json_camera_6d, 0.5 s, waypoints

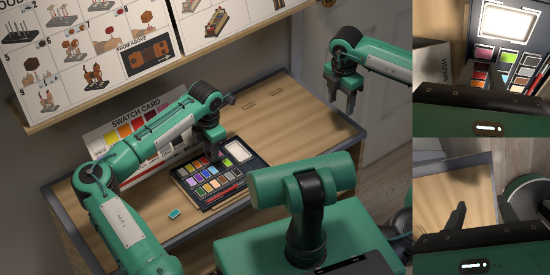R 377 -93 1794, 8 72 69, 55 55 -63, 60. L 13 45 1811, 8 72 69, 54 55 -63, 29. Base. Camera 1331, -8 -71 -70
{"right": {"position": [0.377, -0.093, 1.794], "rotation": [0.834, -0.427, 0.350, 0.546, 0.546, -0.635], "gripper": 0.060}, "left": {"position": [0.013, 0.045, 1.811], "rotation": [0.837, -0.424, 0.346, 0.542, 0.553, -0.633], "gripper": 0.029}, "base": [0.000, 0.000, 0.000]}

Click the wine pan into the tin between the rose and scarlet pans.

{"right": {"position": [0.377, -0.093, 1.794], "rotation": [0.834, -0.428, 0.349, 0.546, 0.546, -0.635], "gripper": 0.060}, "left": {"position": [0.014, 0.050, 1.816], "rotation": [0.837, -0.424, 0.346, 0.542, 0.553, -0.633], "gripper": 0.018}, "base": [0.000, 0.000, 0.000]}
